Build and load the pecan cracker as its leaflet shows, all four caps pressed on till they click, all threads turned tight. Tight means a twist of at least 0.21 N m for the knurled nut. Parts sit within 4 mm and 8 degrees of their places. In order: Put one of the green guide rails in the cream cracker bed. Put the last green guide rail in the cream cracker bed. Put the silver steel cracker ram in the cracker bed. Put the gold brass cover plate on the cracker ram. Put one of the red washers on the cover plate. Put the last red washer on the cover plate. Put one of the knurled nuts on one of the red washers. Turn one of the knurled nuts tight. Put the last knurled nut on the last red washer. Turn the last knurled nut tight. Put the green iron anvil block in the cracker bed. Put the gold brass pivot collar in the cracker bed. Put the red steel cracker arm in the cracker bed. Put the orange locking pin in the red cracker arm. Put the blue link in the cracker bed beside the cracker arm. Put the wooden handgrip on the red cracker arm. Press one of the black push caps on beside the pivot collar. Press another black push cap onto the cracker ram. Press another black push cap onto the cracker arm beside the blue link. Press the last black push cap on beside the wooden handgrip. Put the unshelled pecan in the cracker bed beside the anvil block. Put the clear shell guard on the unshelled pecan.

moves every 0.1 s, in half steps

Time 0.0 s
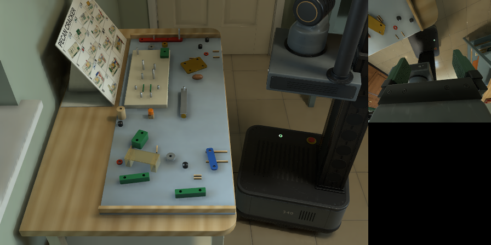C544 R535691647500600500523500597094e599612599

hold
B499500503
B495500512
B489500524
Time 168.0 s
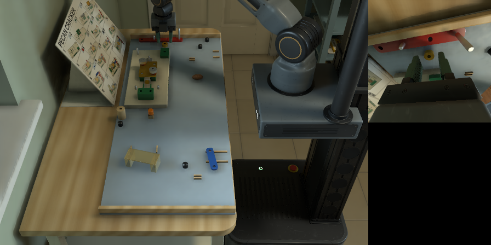C544 R475745624500600500600500499038e532652580

hold
R500508500
R499516499
R499520499
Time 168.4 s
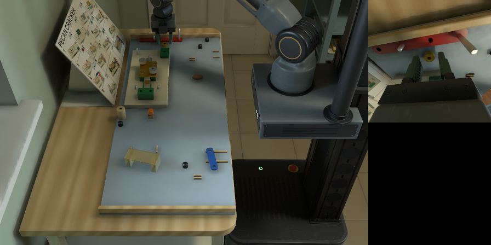C544 R475747624500600500600500499038e532653580

R500520500
R500516500
R500514500
R500508500
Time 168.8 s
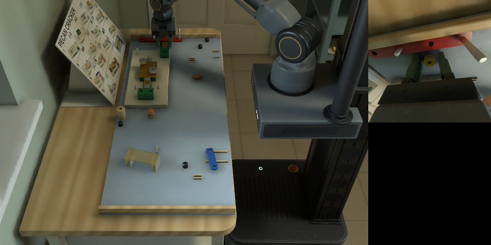C544 R475751624500600500600500499038e531655580

hold
hold
R500500500501500501462
hold
hold
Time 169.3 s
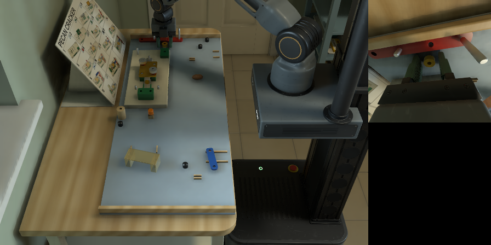C544 R475751624499600501600501499038e531655580

hold
hold
hold
hold
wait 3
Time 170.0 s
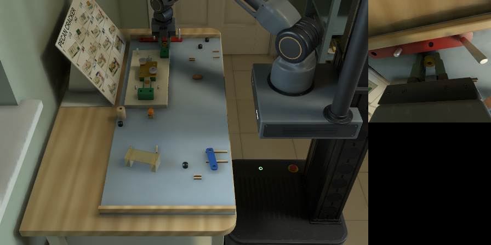C544 R475751624499600501600501499022e531655580

R500478500
R496454496
R478438482
R456438465
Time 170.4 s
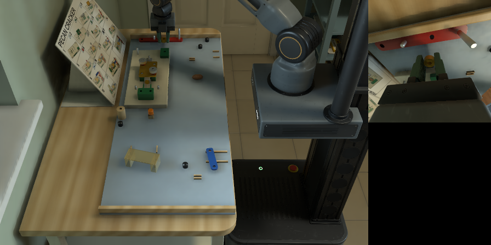C544 R473743623499600501600501499022e532651578

R434450447499500499500
R424468435
R421484432
R426490439
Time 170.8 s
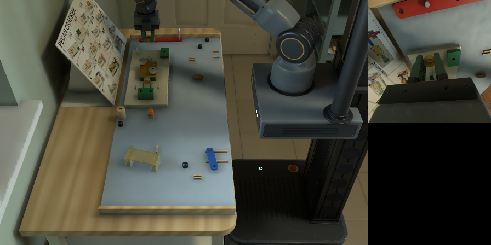C544 R458735611500600500600500499022e526653572

R443500453
R462510467
R480510484
hold
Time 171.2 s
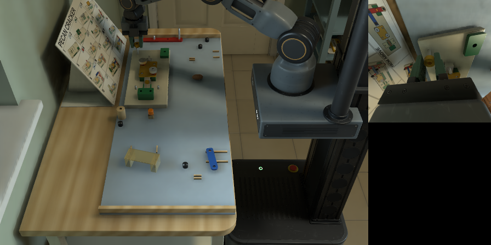C544 R449736603500600500600500499022e521659568

hold
hold
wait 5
R500502500
R501508499
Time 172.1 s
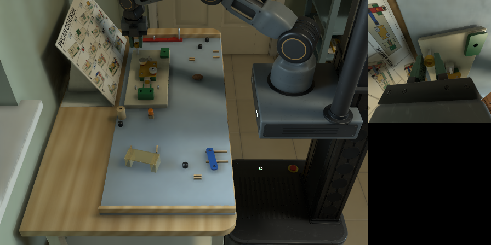C544 R449736603500600500600500499022e521659568

R501512499503500500500
R500514500
R500518500
R500526500
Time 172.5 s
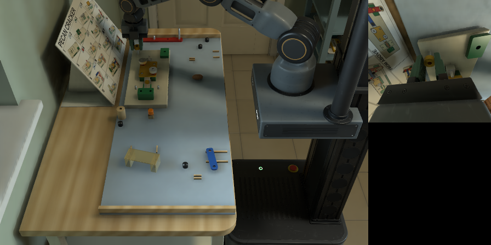C544 R449739603500600501600500499022e521660568

R500528500
R500526500
R500520500
R500514500
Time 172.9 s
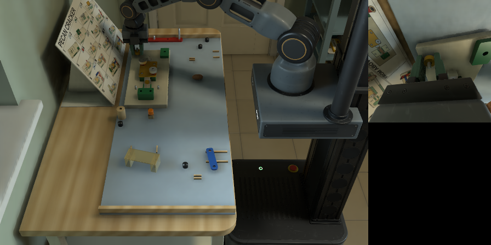C544 R449745603500600501600500499022e520663569

R500506500
hold
hold
R500500500500500500510
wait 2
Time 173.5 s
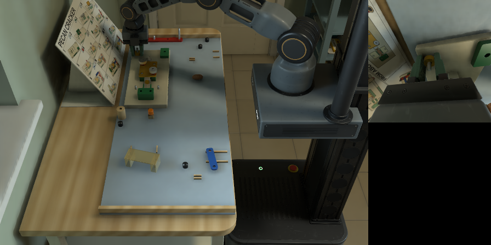C544 R449746603500600501600500499022e520663569

hold
hold
hold
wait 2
R500480500
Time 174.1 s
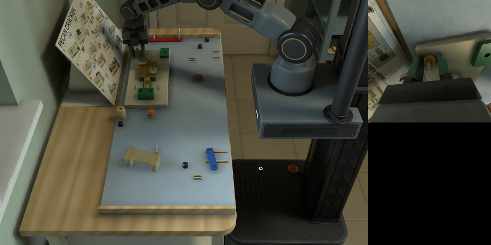C544 R449746603500600501600500499032e520663569

R500460500500500500490
R500434500
R503426506
R515438533
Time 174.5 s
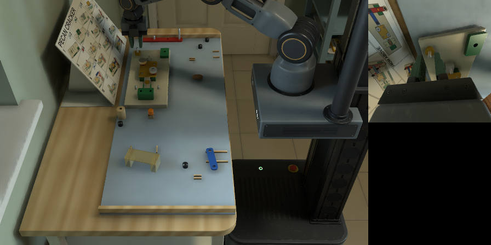C544 R449734603500600501600500499022e522657568

R533466564499502499500
R543504583
R543528586497500500500
R540542581
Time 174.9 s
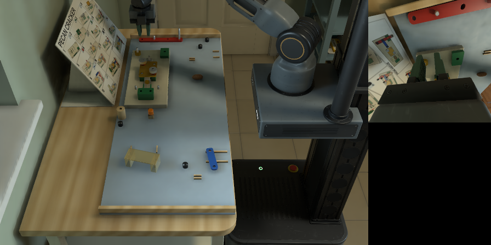C544 R457732619500600500600500499022e526658575

R537544572
R529542554
R518534536
R508520518
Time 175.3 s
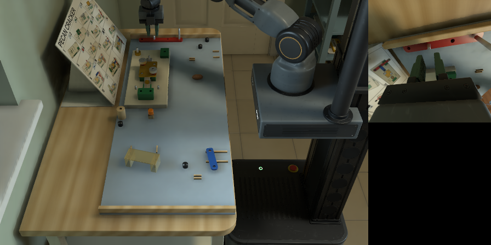C544 R463741631500600500600500499022e527664582

hold
hold
hold
hold
R499516499
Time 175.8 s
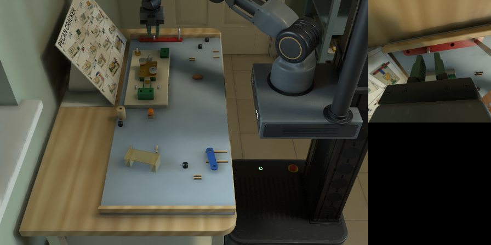C544 R464742631500600500600500499022e527665583

R499530499
R500530500501500499500
R500518500
R500514500
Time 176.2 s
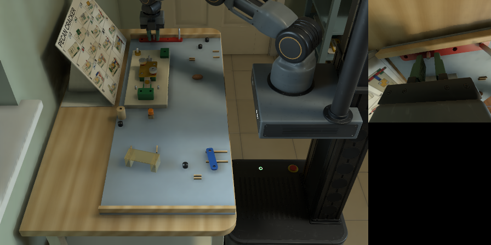C544 R464747631500600500600500499022e526668583

R500514500
hold
R500502500
R500500500500500500478
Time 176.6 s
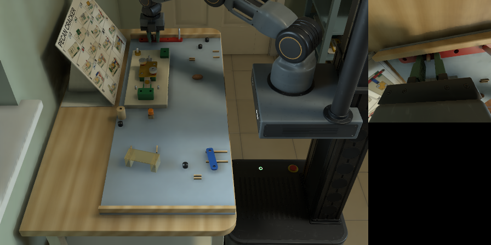C544 R463749631500600501600500499022e526669583

hold
hold
hold
hold
hold
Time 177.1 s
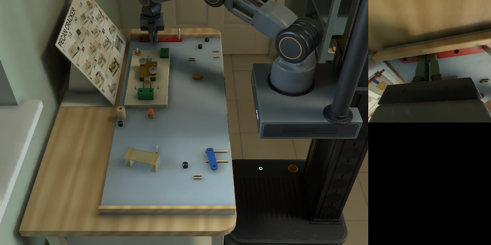C544 R463749631500600501600500499008e526669583

hold
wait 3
R500482500
R500462500
R500436500
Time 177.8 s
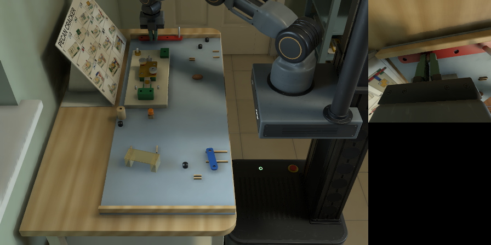C544 R463746631500600500600500499007e526667583

R500426492
R497430465500500500500
R498444435
R497466412
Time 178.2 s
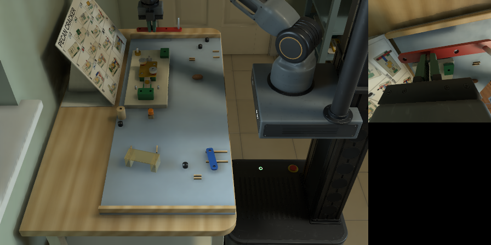C544 R463732624500600501600500499007e529655578

R497486404
R497502410
R497508421
R498514441
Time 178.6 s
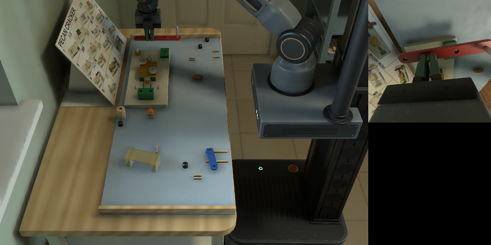C544 R462732606500600501600500499007e529646569

R499516460
R501512479
hold
hold
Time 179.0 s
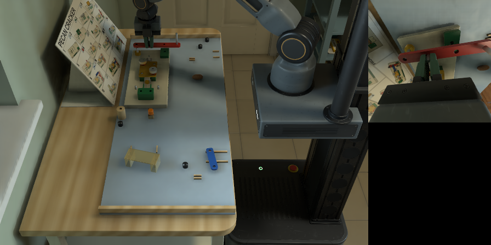C544 R462734600500600500600500499007e529645566

hold
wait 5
R500502500503498497500
R500508500506498497500
R500512500
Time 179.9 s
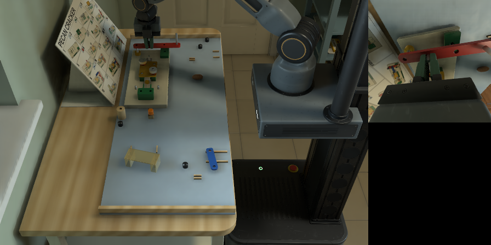C544 R462736600501600503600499500007e528646566

R500514500
R500520500
R500524500
R500520500
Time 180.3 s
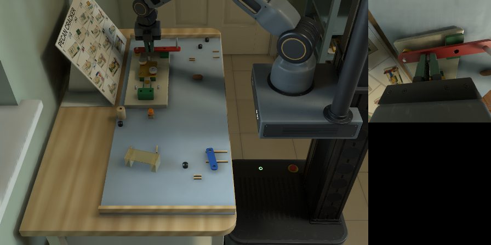C544 R462740600501600503600499500007e527648566

R500512500
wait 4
R500502500500500500510
R500502500500500500509
hold
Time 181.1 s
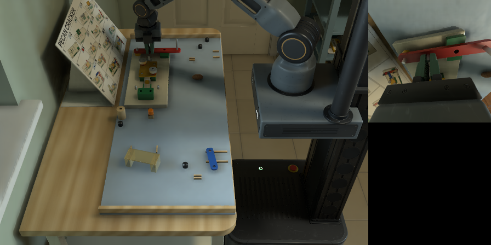C544 R462741600501600503600499500007e527648567

hold
hold
hold
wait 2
R500480500
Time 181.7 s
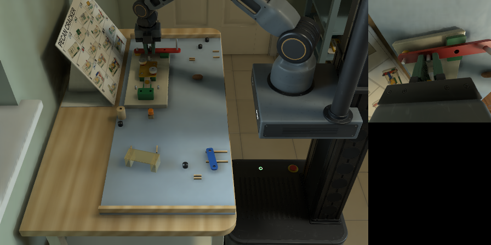C544 R462742600501600503600499500016e526648567

R500456500500500500516
R500430500
R500420492
R503430459
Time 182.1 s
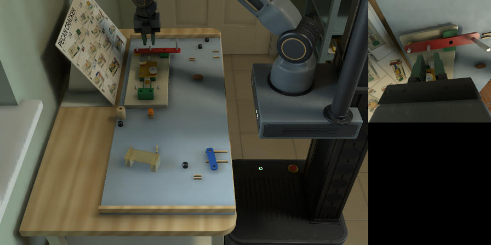C544 R462729600501600503600499500025e530643565

R506454421
R508484398
R509508391
R509520388497500500500
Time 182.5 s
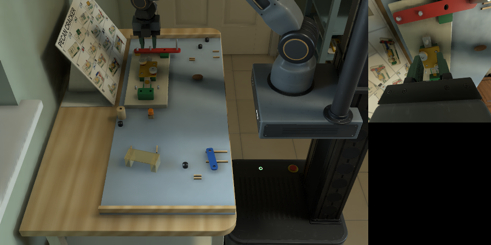C544 R463724581501600503600499500032e533635555

R509520388
R509522388
R507522389
R507522389497500500500
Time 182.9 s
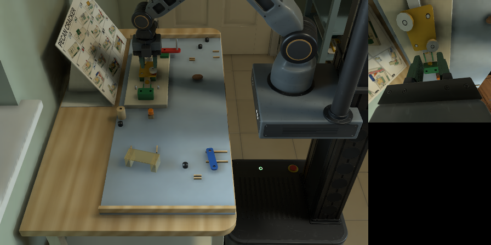C544 R465729557500600502600500500032e534632545

R509522391
R507522389
R507522389
R508524395497500500500
